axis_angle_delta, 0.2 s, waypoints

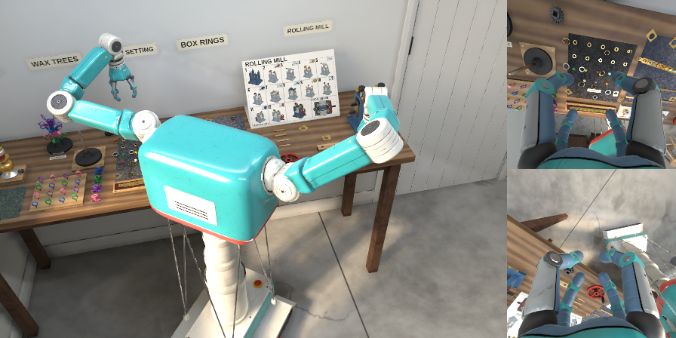R 348 -431 221, 0 1 -100, -54 84 1, 35, tips 0 -25 123, 24 0 123, 0 24 123, -24 0 123. L 230 535 279, 1 0 -100, 100 3 1, 74, tips 0 46 124, 41 0 124, 0 -41 124, -41 0 124. Base. Camera -900 -689 1252, 64 37 -67, 46 -89 -5

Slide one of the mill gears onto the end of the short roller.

right position: 0.0 0.0 0.0; rotation: -0.24 -0.21 0.95 0.4; gripper: 3.4; index: -0.1 0.0 0.0; middle: 0.0 0.0 0.0; ring: 0.1 0.0 0.0
left position: -1.8 3.6 -1.0; rotation: 0.00 0.00 1.00 23.5; gripper: 6.3; thumb: 0.0 -0.2 -0.1; index: -1.0 0.0 -0.2; middle: 0.0 1.0 -0.2; ring: 1.0 0.0 -0.2
base: 0.0 0.0 -0.1
